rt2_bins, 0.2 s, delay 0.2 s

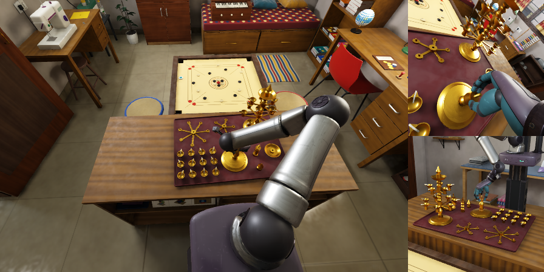R 488 -74 895, 0 1 -100, 58 -82 -1, 20, tips 15 29 124, 24 63 124, 6 65 124, -10 42 56, -22 42 51. Base. Head -6 54. Camera 14 146 1717, 58 -6 -81, -10 -100 0

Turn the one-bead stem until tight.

0 128 128 128 129 130 45 240 128 128 128 128 128 128 128 128 128 128 128 128 128 128 128 128 128 128 128 128
